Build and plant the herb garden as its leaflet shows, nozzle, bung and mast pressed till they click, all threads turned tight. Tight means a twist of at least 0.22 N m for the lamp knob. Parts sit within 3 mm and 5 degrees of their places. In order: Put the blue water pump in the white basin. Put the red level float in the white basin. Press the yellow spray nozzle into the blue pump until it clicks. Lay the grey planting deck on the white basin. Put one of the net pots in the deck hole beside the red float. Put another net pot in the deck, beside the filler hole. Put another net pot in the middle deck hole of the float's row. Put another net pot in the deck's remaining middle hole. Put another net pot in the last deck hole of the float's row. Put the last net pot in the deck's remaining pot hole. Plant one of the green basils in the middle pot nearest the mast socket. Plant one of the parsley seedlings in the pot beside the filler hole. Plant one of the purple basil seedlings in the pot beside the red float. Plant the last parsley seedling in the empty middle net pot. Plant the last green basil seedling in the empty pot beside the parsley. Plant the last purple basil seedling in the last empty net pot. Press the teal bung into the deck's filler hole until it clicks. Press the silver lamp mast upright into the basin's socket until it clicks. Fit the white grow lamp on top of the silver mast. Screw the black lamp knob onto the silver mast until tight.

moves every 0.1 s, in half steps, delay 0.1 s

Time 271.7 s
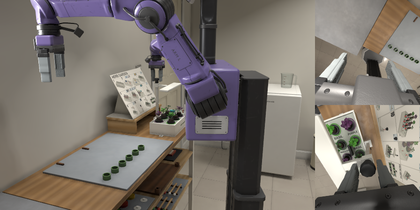C514 R497579721501600500404501529042e547550659 L416536480500600500508500600094e496489453

R500500500500346500500
R500500500500346500500
R500498500500346500500
R500498500500346500500
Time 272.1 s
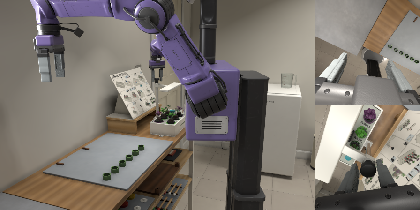C514 R497579721501600501412501452042e548551659 L416536480500600500508500600094e496489453

R500500500500346500500
R498500500500346500500
R498500500500346500500
R500500500500348500500
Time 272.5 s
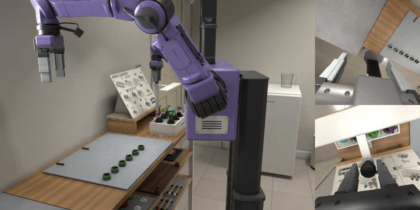C514 R497579721500600501474501404042e548551659 L416536480500600500508500600094e496489453

R500498498500348500500
R500498498500346500500
R500500498500346500500
R500500500500346500500
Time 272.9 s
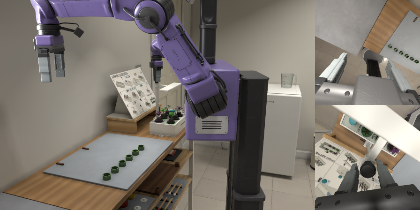C514 R497579721499600500550501414042e547551659 L416536480500600500508500600094e496489453

R500500500500346500500
R500500500500346502500
R500500498500346502500
R500500498500346502500
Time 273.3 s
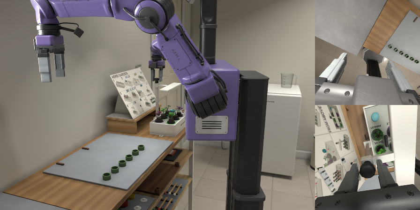C514 R497579721499600499597501476042e547551659 L416537480500600500508500600094e496489453

R500498498500346500500
R500498500500346500500
R500498500500350500500
R500500500500382500500
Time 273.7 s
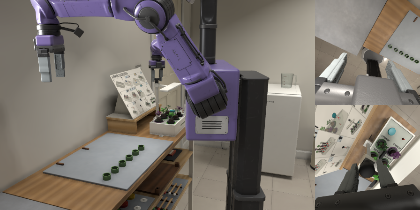C514 R497579721500600499585501553042e546551659 L416536480500600500508500600094e496489453

R502500500500426500500
hold
hold
hold
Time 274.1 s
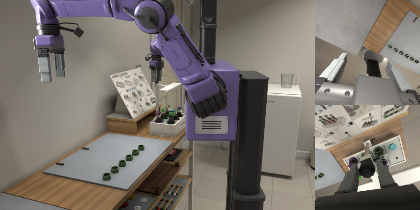C514 R497579721500600498556501583042e546551659 L416536480500600500508500600094e496489453

hold
R500500500500500502484
hold
hold
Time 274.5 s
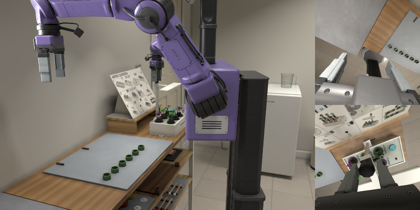C514 R497579721500600498556501583034e546551659 L416537480500600500508500600094e496489453

R500500500500500500500
R500500500500502500500
R500500500500534500492
R500500500500576500500
R500500500500614500500
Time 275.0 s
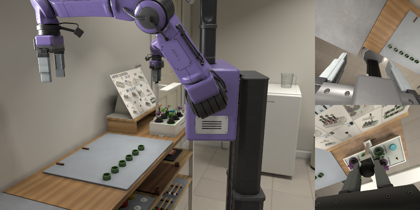C514 R497579721500600499566501576032e546551659 L416537479500600500508500600094e496489453

R500500502500634500500
R500500502500642500500
R500500502500644500500
R500500502500646500500
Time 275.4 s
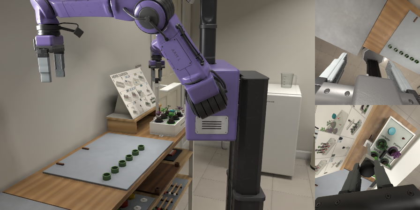C514 R497579721499600499599501515032e547551659 L416537479500600500508500600094e496489453

R502500502500646500500
R502500502500646500500
R502500502500646500500
R502500502500646500500
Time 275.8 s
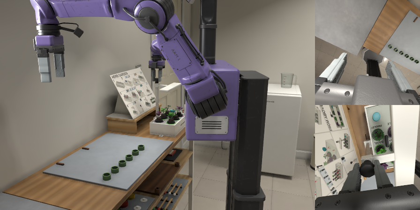C514 R497579721498600500582501443032e547552659 L416537479500600500508500600094e496489453

R502500502500646500500
R502500502500646500500
R502500502500646500500
R502500502500646500500
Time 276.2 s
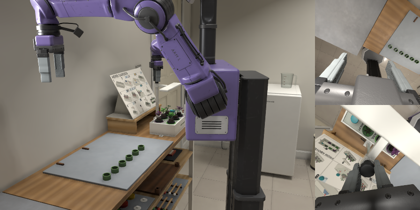C514 R497579721499600501530501405032e548552659 L416537479500600500508500600094e496489453

R502500502500646500500
R502500502500646500500
R502500502500646500500
R502500502500646500500
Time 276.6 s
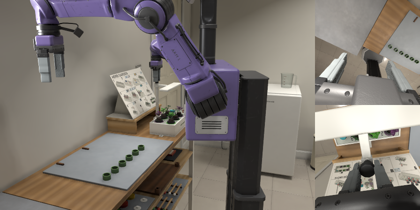C514 R497579721500600501456501410032e548551659 L416537479500600500508500600094e496489453

R504500500500646500500
R504500500500646500500
R502500500500644500500
R502500500500628500500
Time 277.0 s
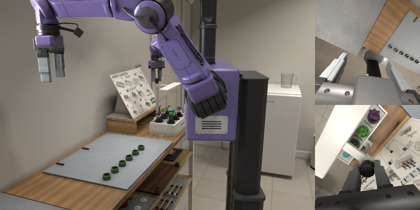C514 R497579721501600501404501474032e547551659 L416537480500600500508500600094e496489453

R502500500500606500500
R502500500500586500500
R502500500500574500500
R502500500500570500500
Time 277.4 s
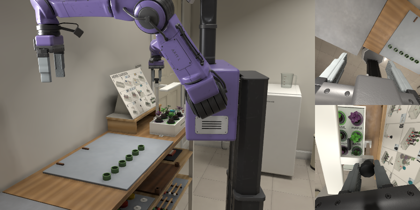C514 R497579721501600500403501524032e547550659 L416537480500600500508500600094e496489453

R502500500500566500500
R502500500500552500500
R502500500500534500500
R500500500500498500500
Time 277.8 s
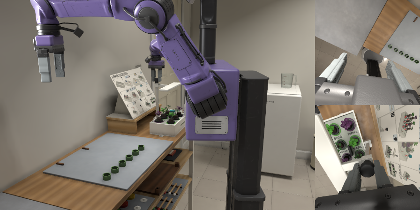C514 R497579721501600500414501550032e547550659 L416537480500600500508500600094e496489453

hold
hold
hold
hold
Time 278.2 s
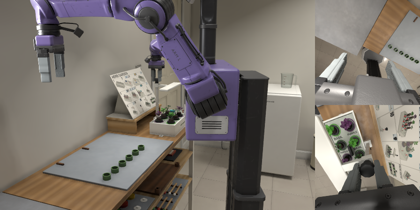C514 R497579721501600500412501548032e547550659 L416537479500600500508500600094e496489453

R502500500500496500514
R502500500500496500500
hold
hold
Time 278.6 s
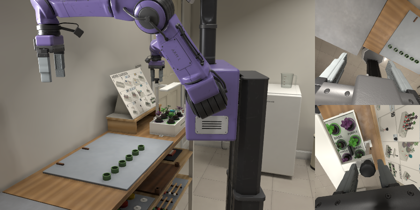C514 R497579721501600500411501546046e547550659 L416536480500600500508500600094e496489453

R500498498500498500514
R500480498
R500460498
R501448492
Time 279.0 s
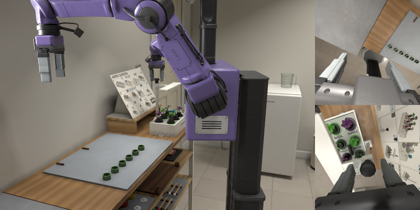C514 R497577721501600500411501546060e546550659 L416536480500600500508500600094e496489453

R506452481
R510458473
R511466469
R513468467
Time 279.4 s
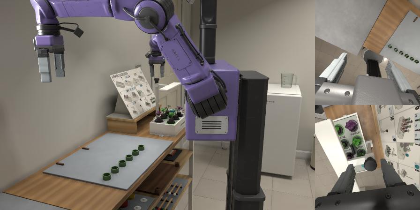C514 R498571718501600500411501546060e546549659 L416537480500600500508500600094e496489453

R513470467
R518474454e552482493 Le500500500
R529478419e591470484
R538484392e620464473
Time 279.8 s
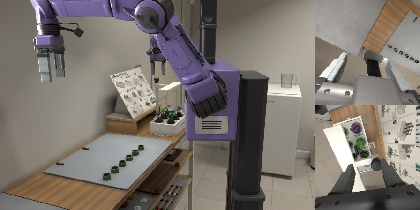C514 R500567711501600500411501546060e554548658 L416537480500600500508500600094e496489453

R540488386e619460467
R533492405e592466469
R520498438e554472479
Re529488487
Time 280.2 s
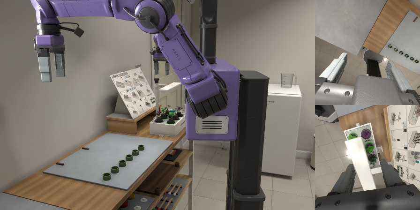C514 R505565697501600501411501546060e567544655 L417536479500600500508500600094e496489453

hold
hold
hold
hold
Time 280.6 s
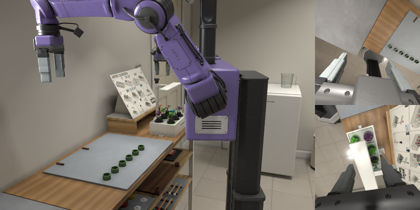C514 R506566695501600500411501545060e571543653 L416537480500600500508500600094e496489453

hold
hold
hold
hold
